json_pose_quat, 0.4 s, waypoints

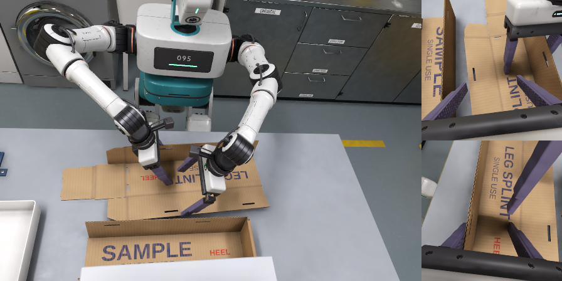R 500 -48 877, 0 42 -91, 100 8 3, 84. L 596 0 918, -5 -41 -91, -99 -7 9, 128. Base. Camera 1046 -98 1775, -59 18 -79, 8 98 16
{"right": {"position": [0.500, -0.048, 0.877], "rotation": [0.148, -0.661, -0.719, -0.157], "gripper": 0.084}, "left": {"position": [0.596, 0.000, 0.918], "rotation": [0.172, 0.721, -0.660, 0.122], "gripper": 0.128}, "base": [0.000, 0.000, 0.000]}

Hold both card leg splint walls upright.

{"right": {"position": [0.501, -0.049, 0.863], "rotation": [0.145, -0.666, -0.716, -0.150], "gripper": 0.082}, "left": {"position": [0.590, 0.001, 0.889], "rotation": [0.179, 0.723, -0.657, 0.116]}}
